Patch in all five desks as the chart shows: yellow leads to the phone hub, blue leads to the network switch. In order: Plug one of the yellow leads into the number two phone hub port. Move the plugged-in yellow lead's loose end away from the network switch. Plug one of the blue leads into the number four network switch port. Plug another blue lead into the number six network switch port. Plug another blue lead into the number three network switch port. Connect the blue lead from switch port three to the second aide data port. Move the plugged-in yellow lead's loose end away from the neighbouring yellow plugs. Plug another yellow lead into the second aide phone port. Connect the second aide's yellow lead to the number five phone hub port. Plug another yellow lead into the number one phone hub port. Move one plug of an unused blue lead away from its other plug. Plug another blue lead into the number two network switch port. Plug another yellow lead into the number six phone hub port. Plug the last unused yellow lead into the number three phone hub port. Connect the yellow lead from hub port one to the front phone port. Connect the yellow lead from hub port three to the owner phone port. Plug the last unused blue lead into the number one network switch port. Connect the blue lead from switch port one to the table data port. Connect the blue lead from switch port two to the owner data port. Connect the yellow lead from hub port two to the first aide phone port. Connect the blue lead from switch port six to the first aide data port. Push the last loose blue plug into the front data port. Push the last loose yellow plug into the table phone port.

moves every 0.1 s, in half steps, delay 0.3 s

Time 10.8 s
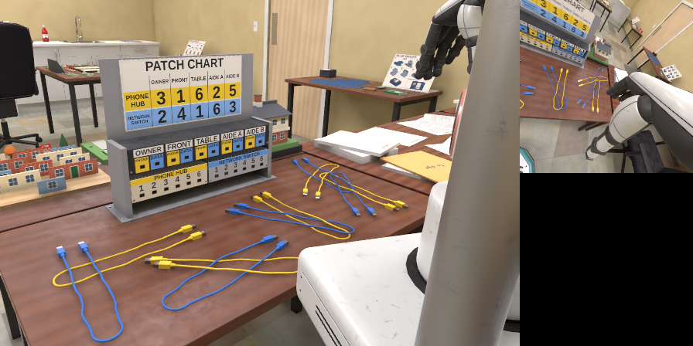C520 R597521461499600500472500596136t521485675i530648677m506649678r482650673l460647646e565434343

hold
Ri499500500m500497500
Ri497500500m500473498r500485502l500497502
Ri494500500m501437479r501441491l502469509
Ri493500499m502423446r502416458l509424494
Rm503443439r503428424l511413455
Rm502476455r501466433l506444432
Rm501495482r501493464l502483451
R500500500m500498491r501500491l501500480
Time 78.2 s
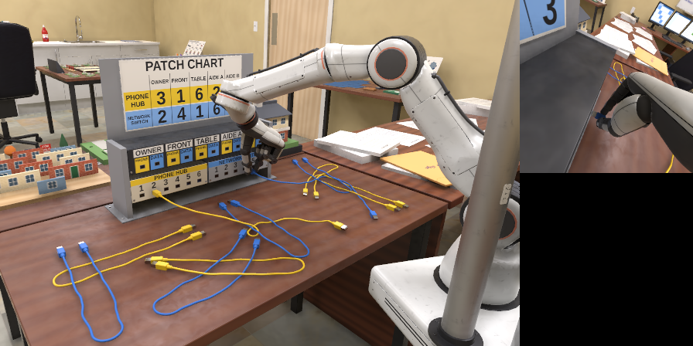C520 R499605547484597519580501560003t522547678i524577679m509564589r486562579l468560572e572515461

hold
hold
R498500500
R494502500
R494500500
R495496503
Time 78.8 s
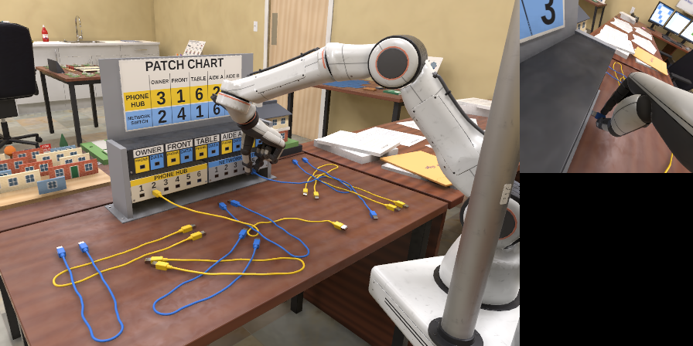C520 R499605547484597518580501560003t522546678i523576678m509564589r486562579l468560572e571516461

R497496505
R497498505
hold
R500498500
hold
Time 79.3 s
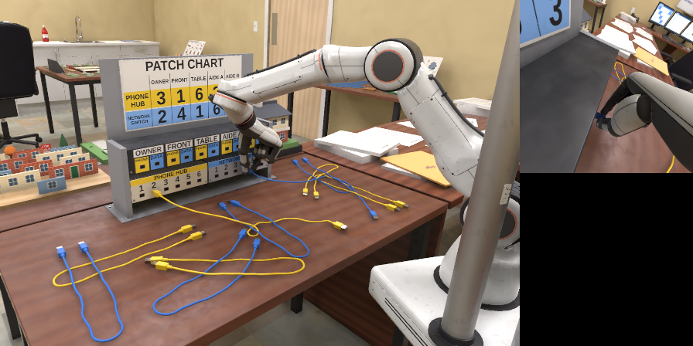C520 R497605548485597518580501560003t522546678i523576678m509564589r486562579l468560572e570517462

R502496500
R502496500
hold
hold
hold
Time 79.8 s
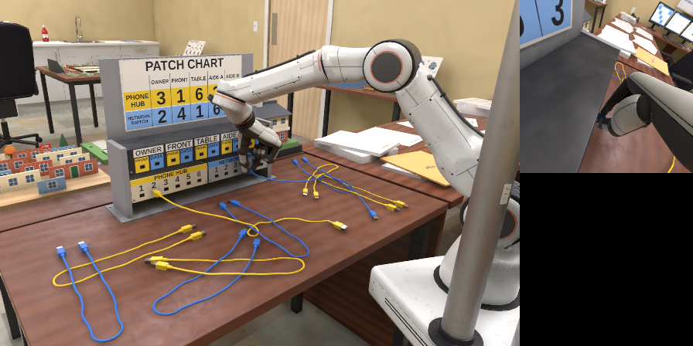C520 R497605548484597518580501560003t522546678i523576678m509564589r486562579l468560572e570517462

R500498502500504500500t502517495i502484494
R495498503500508500500i503484494
R495498505500508500500t503520494i503481493
R495498505503506503500t504523493i504478491
R500500502514502512500t505525492i505474489
R505500495522500518500t506528491i506471487
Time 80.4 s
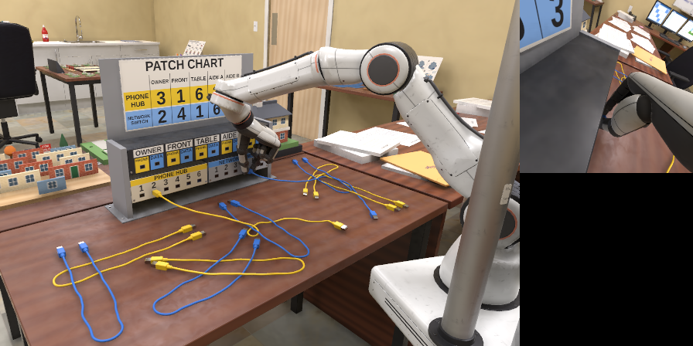C520 R496605548485597519582501557002t521547678i523577678m509564589r486562579l468560572e568520463

R503498495517500515500t506530489i506469485
Rt506532489i506467485
Ri506468485
hold
Rt505524492i504476490
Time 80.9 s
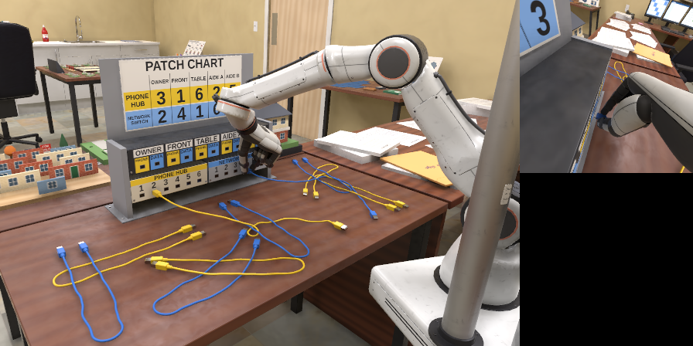C520 R496605549477593530583503556001t521548677i524576678m509564589r486562579l468560572e572515460

R500498500t501508498i501491497
R502500500t500499500i499500500
Rt500498500i498501500
R502500499t500498500i499501500
R506502491500494498500t501498500i500502500
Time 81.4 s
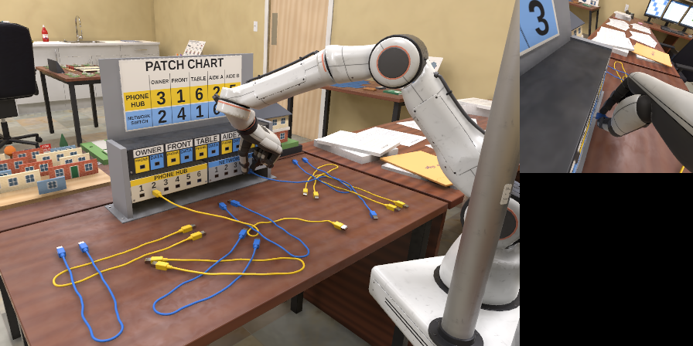C520 R496605549477593530583503556003t520547678i524578679m509564589r486562579l468560572e572515460

R510504484500490498500t500495500i499507499m500499502r500499502l500499502
R513504483502488499500t501495499i499511498m500500503r500500505l501496504
R512504484502488499500t500499499i498511498m500498510r500498506l501498506
R509502490t501502499i499505500m500499506r500497510l501498508
R505498495500498500500t500503500i499500501m499499510l501499507
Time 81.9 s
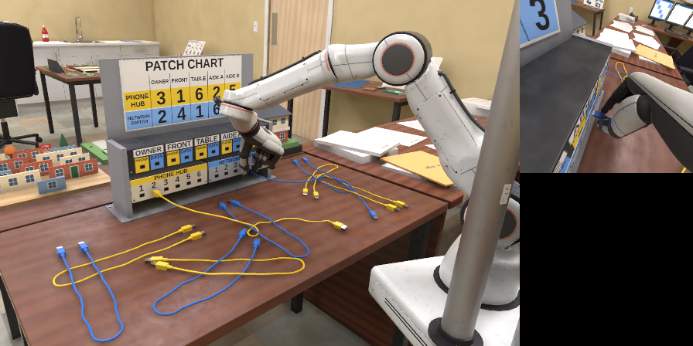C520 R498607547476593529579501561011t521541677i523584678m509563590r486561581l468558574e574512458

R502498499m499500507r500500504l501499506
Rm499500508r500500503l501500502
Rt500503500i500497500m500500504r500499503l501500502
Rt500506500i500494500
hold
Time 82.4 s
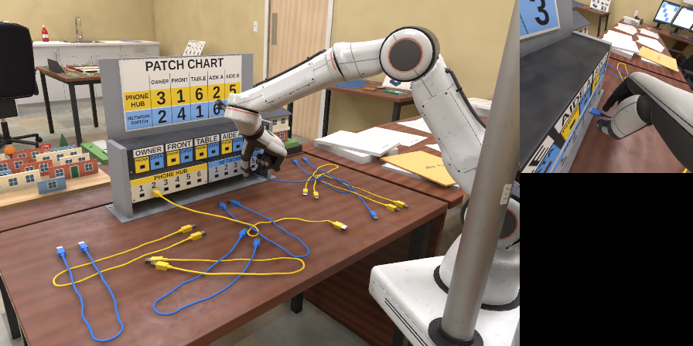C520 R498607545476593529577500564011t521544677i522589678m509562603r486559591l470556583e576511457

Rt500505500i501494500
Rt500505500i501494500
Rt500505500i501494500
Rt500505500i501494500
Rt500501499i500498499
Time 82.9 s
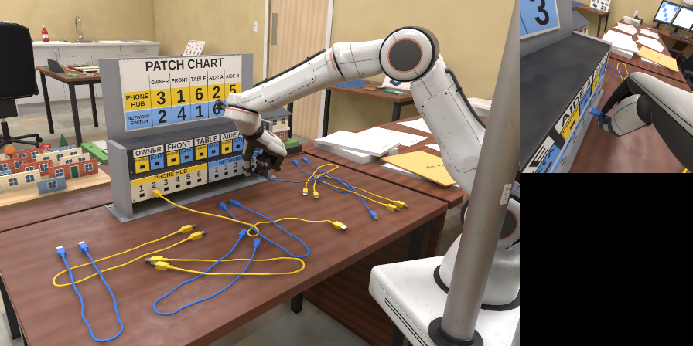C520 R499607545476593529577501564000t521552677i523581679m509562605r486557594l470556585e576511457

Rt501513496i502486495m500500498r500500498l500500498
Rt503526489i505474488m500500495r500500496l500500496
Rt504537484i507464482r500500496l501500496
R500496500t504537483i505462481m500500495r500500496l501501496
R494494500t503538482i502460479m500500496r500500496l501501496
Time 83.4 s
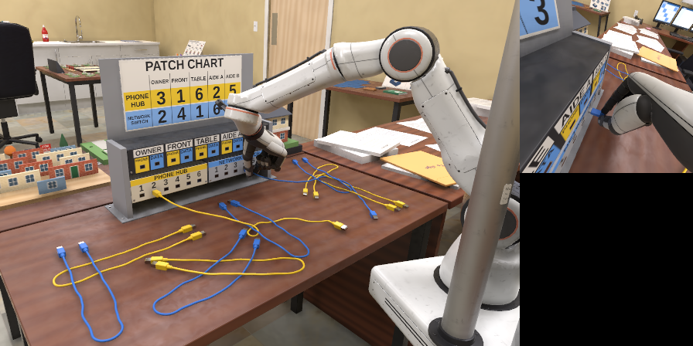C520 R499607545476593529577500564000t522555676i525578678m509562603r486557592l470556583e576511457

R496496499i506460479m500500496r500500496
R495494503m500500496r500501496l501501497
R493494504m500500496r500501496l500501497
R490494506m500500496r500501496l500501497
R485494509m500500496r499501496l500501497
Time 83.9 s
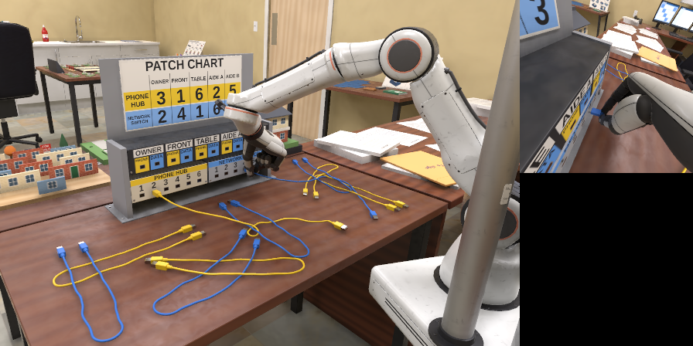C520 R498607546476593529577500563000t520557675i523578678m509562595r486558585l470557577e575512457

R485494511
R483494512m500501497r499502498l500501498
R483494510
hold
Rm500501499r500502499
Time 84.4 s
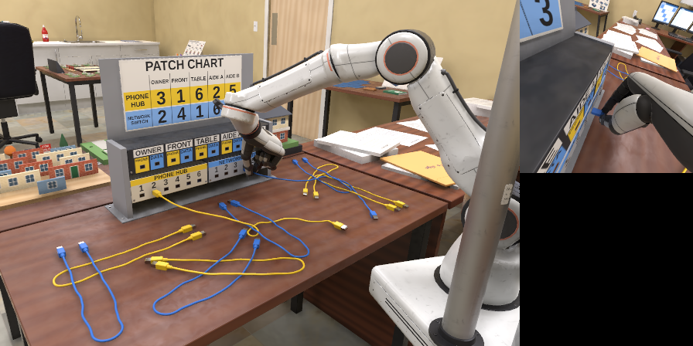C520 R497607546477593528578500563000t519557675i523578678m509562591r486559581l469559573e573513458

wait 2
R495494505t506533485i507464482m500500501r500500501l500500501
R502494500t504512494i503484492m500501504r500498506l501498505
R504494499t502487501i499509499m500496510r500496512l501497510
R502490500t501479502i498518500m500495511r500498507l500498507
R498476500t501477502i498521501m500498511l500499504
